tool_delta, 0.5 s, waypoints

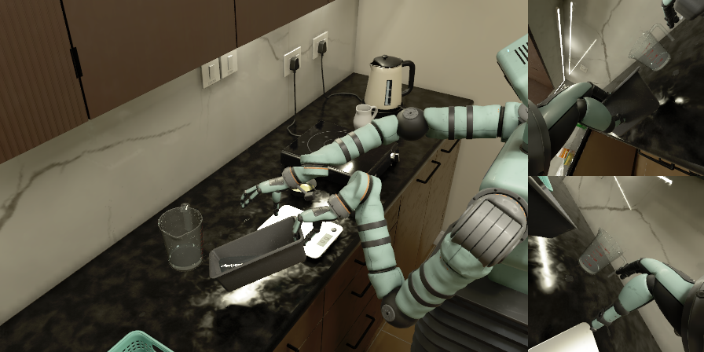R -33 895 1164, -35 93 -2, -93 -36 -4, 81, tips 13 -10 103, 18 89 104, 3 90 105. L 74 853 972, -31 93 -20, 93 34 12, 0, tips 12 -33 103, 17 -46 103, 3 -43 105. Camera 1023, -1 56 83, 100 2 0

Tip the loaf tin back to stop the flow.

R500500500t500500500i500500500m500500500 L509522555506502496500t508465477i499509497m502520484
